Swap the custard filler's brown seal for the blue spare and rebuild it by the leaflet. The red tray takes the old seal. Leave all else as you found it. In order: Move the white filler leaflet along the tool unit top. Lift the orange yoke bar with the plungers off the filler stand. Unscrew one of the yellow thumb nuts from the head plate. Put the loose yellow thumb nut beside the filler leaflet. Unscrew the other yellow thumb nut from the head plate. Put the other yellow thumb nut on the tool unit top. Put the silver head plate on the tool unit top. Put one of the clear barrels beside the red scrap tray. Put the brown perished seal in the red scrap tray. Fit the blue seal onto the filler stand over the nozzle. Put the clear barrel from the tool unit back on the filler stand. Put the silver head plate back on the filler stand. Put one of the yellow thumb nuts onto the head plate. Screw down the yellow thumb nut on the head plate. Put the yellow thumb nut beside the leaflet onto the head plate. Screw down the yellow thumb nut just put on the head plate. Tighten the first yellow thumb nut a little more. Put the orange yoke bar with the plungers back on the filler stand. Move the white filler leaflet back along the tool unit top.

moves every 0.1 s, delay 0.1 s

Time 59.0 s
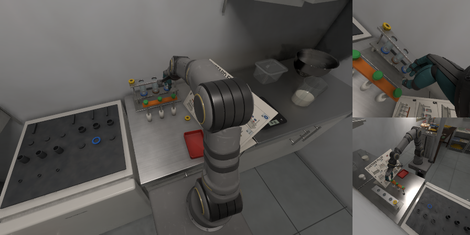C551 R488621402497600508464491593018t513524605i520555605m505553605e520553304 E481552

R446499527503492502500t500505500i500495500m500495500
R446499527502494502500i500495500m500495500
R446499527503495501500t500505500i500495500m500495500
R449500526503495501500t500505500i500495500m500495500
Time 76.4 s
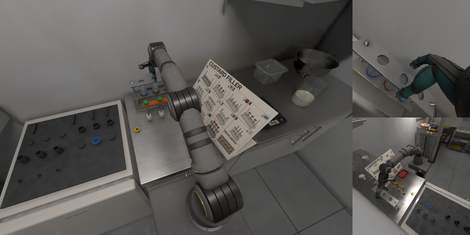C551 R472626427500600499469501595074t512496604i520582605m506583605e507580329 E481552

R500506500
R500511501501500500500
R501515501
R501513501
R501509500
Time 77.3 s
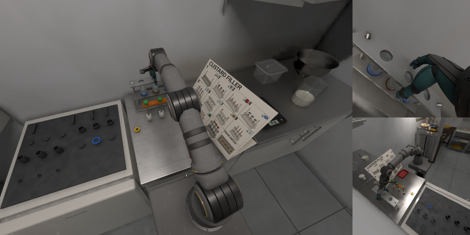C551 R472632427500600500469500595074t512496604i520582605m506583605e507580328 E481552

Ri500495500m500495500
Rt500506500i500495500m500495500
Rt500506500i500495500m500495500
Rt500506500i500495500m500495500
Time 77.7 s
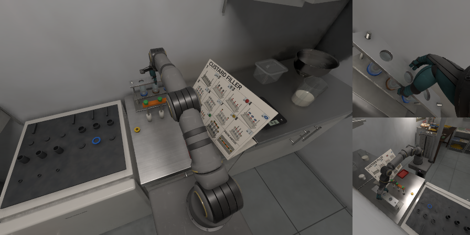C551 R472632427500600500469500595059t513504604i520575605m506576605e507580328 E481552

Rt500505500i500495500m500495500
Rt500499500i500495500m500495500
Rt500499500i500495500m500495500
Ri500495500m500495500
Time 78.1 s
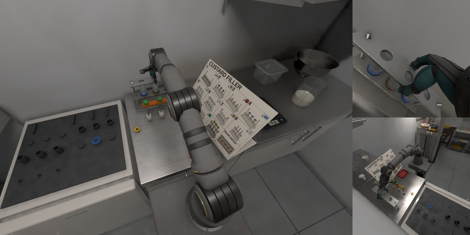C551 R472632427500600500469500595052t513504604i520569605m506570605e507580328 E481552

Ri500501500m500495500
Rt500509500i500497500m500497500
Rt501525497i499490499m499491498
Rt503539491i499482497m499484495
Rt504542489i498480496m499481494
Rt504542487i498478495m499479493
hold
Ri499478495
hold
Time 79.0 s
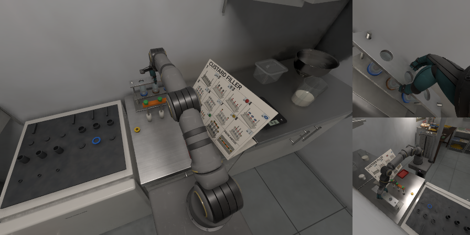C551 R472632427500600500469500595047t513508605i520568605m505568605e507580328 E481552

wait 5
R500494500
R500488500
R501482501
R501480500501500501500
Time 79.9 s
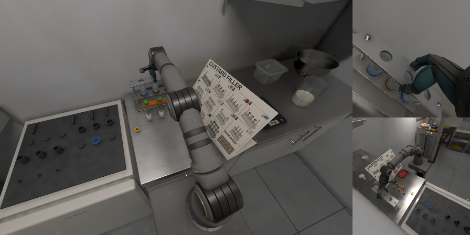C551 R472629427500600500469500595047t513508605i520568605m505568605e507580328 E481552

R501482500
R500485500
R501490500
hold
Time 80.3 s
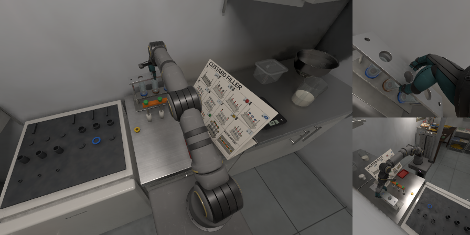C551 R472624427500600501469499595047t512508605i520568605m505568605e508579328 E481552

R501496500
hold
hold
R501489498
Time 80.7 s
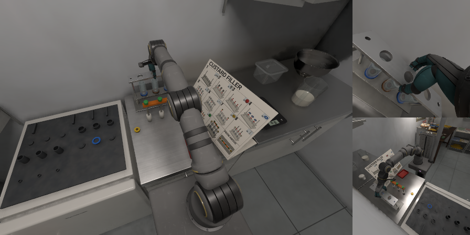C551 R472624427500600501469499595047t513508605i520568605m505568605e508579328 E481552

R501480494
R503480481500498500500
R505488466500497500500
R507496452499496500500
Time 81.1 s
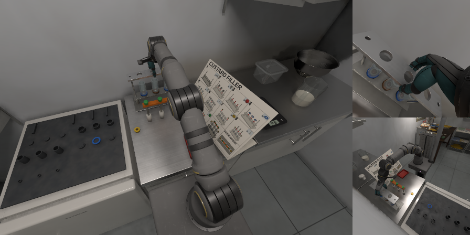C551 R472619423500600501468499595047t513508605i520568605m505568605e508576326 E481552

R507500443499496500500
R508502440499496500500
R508503439499496499500
R509503439499496499500
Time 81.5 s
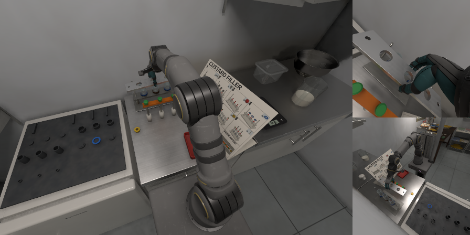C551 R475619400499600501462499593047t513508605i520568605m505568605e514555305 E481552

R508503439499495499500
R508504440499495500500
R508506440499496500500
R508514444499496500500
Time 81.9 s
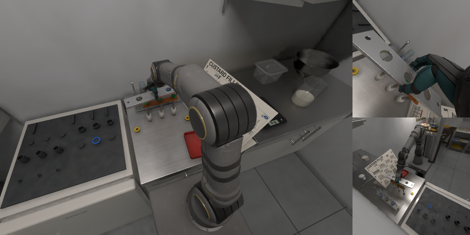C551 R477621378500600501457499590047t513508605i520568605m505568605e522547288 E481552

R507524449499496500500
R505537462
R503547475
R502553487499499499500
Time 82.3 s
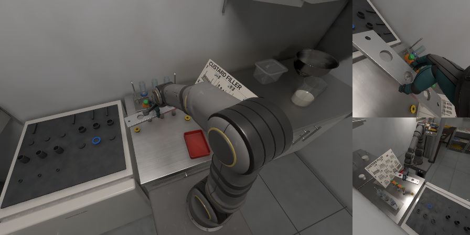C551 R479634363500600501454499589047t513508605i520568605m505568605e525546282 E481552

R501556494
R501556499
R501555500
R500549500e489515540
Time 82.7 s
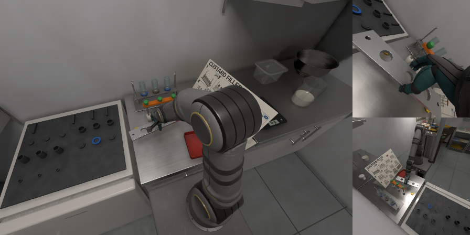C551 R479655361501600500453500588047t513508605i520568605m505568605e518549294 E481552

R500540500t503541487i497477495m500479494e492515535
R501531501e495514528
R501525501t502538490i498479496m500481495e494512521
R500516500t500518498i500491499m500491498e496509514
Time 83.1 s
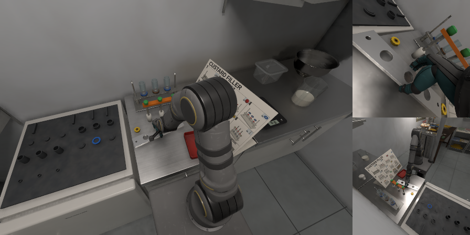C551 R479668361501600500453500588048t512508605i519568605m505568605e516554305 E481552

R500507500t501500500i501500500m499500500e498504506
Rt501499500i500501500m500501500e500501501
R501500500t501499500i500502500m500502500
R501500501t500499500i500503500m500503500
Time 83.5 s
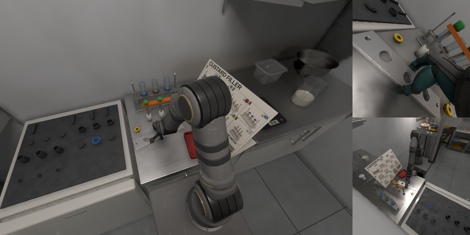C551 R479670361500600500453500588052t513504605i520569605m505569605e515555307 E481552

Rt500498499i500504500m500504500
Rt500493499i500509500m500511500
Rt500489499i500513500m500518499
Rt500492500i500510500m501519499
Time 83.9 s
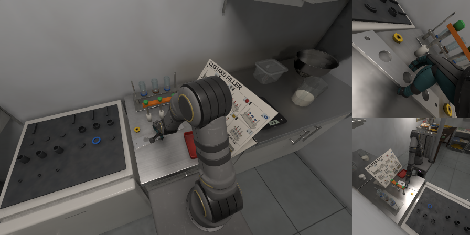C551 R479670361500600500453500588063t513500604i520576606m505576605e515555307 E481552

Rt500497501i500504500m501515499
Rm501500500
Rm500493501
Rt500501500m500491501
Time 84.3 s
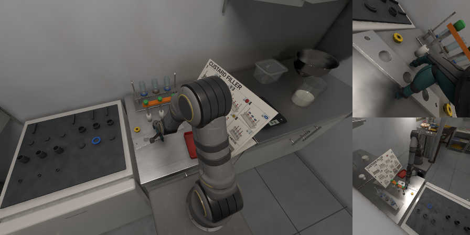C551 R479670361500600500453500588079t513495605i520583606m506590605e515555307 E481552

Rt500501500
hold
Rm500498500
hold
Rm499498500
R500492500
R500481500
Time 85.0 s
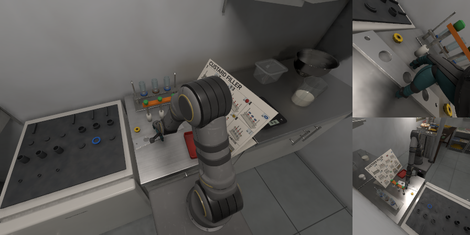C551 R479670361500600500453500588074t513496605i520583606m505582605e516555306 E481552

R500466501500499500500
R501456501m501501500
R501447501499498500500
R501442500499497501500
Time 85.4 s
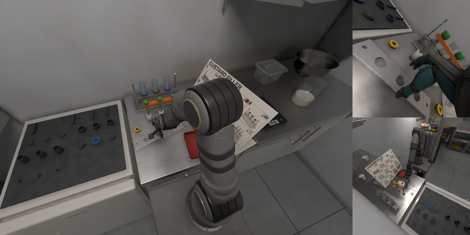C551 R479657361500600500453500588074t513496605i520583606m505582605e519549294 E481552

R501438501500496500500
R501437502500496500500m500499500
R499438509500497500500t500506500i500494500m500493500
R498442519499497500500t500511500i500489500m500489500
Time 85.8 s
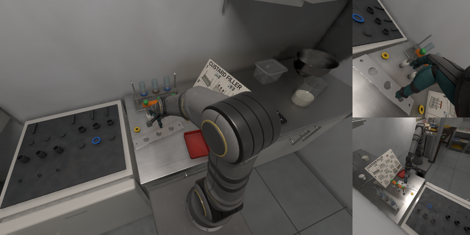C551 R479635362500600500448500586074t513496605i520582606m506582605e525546281 E481552

R496456535t500507501i500498500m500497500
R494474550t500499500i500501500m500499500
R493491560500500500500t500501500i500498500m500497500
R493502563501502500500t500500499i500497499
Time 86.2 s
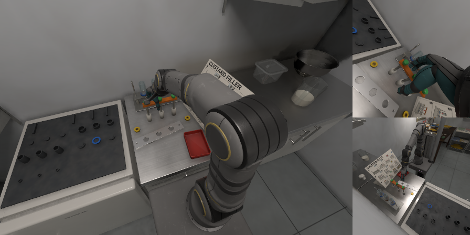C551 R478620372500600499447501584061t513503605i520577606m506576605e524546285 E481552

R493508564501503500500e488520554
R493510564501505501500t500503500i500497500
R493511565501508501500t500509500i500495500m500495499
R492511564501510501500t500501500i500498500m499500500
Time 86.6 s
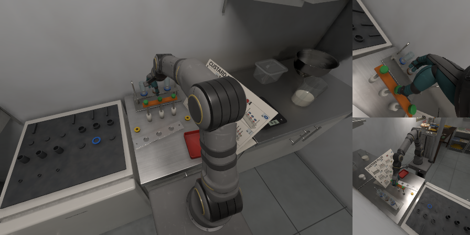C551 R475622398500600499450501587055t513505605i520573605m506572605e518556309 E481552

R492511561501511500500t499500500m500501500
R493510559501511500500
R494510548501510500500
R495511535502507500500
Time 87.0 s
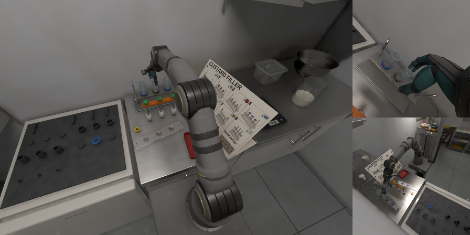C551 R473625417500600498461502592052t512507605i520571605m505571605e512568322 E481552

R497509520502504500500
hold
R500501503t500501500
hold
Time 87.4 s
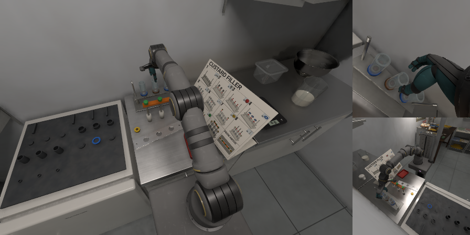C551 R472629427501600500467500594052t512507605i520572605m506572605e509580329 E481552

hold
R500507500500500501500
R500515500
R500519499
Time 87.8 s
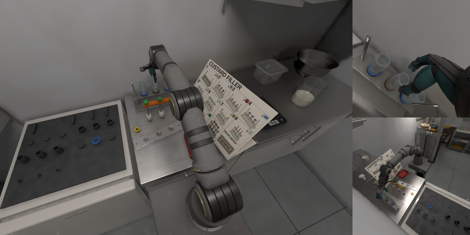C551 R472631427500600500467500594052t512507605i520572605m506572605e509580329 E481552

R500518499
R500512499
hold
hold
